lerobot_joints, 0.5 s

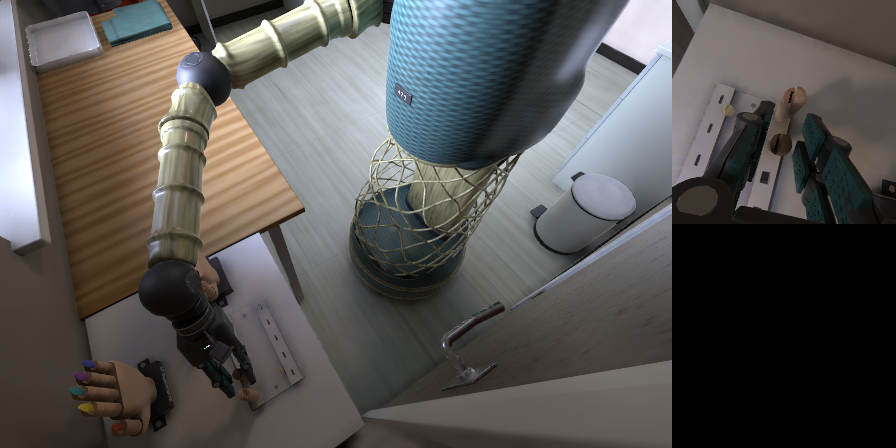R joints 83 6 90 73 -83 -58 -27, 812 308 94, 1 53 -85, 100 -1 0, 31. Torso joints 599. Base. Camera 672 472 759, -26 -45 -86, -85 53 -2
{"j1.pos": 82.6, "j2.pos": 6.1, "j3.pos": 90.0, "j4.pos": 72.7, "j5.pos": -83.1, "j6.pos": -57.6, "j7.pos": -26.8, "grip.pos": 27, "t1.pos": 599.4, "forward.pos": 0.0, "left.pos": 0.0, "turn_left.pos": 0.0}

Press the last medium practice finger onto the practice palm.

{"j1.pos": 82.5, "j2.pos": 6.1, "j3.pos": 90.0, "j4.pos": 72.6, "j5.pos": -82.8, "j6.pos": -57.8, "j7.pos": -27.4, "grip.pos": 0, "t1.pos": 599.3, "forward.pos": -0.1, "left.pos": 0.0, "turn_left.pos": 0.0}
